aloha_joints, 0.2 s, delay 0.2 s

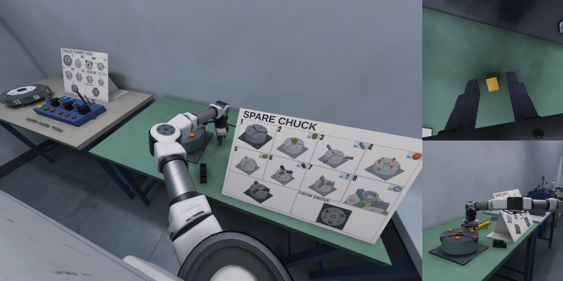R joints -53 94 104 71 82 78 46, 831 197 22, 0 0 -100, 89 46 0, 34. Torso joints 669. Base. Camera 247 29 614, 67 25 -70, 35 -94 0
[-0.926, 1.639, 1.814, 1.247, 1.428, 1.367, 0.794, 0.31, 0.669, 0.000, 0.000, 0.000]

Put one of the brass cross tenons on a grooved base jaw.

[-0.926, 1.633, 1.818, 1.247, 1.432, 1.360, 0.796, 0.31, 0.669, 0.000, 0.000, 0.000]
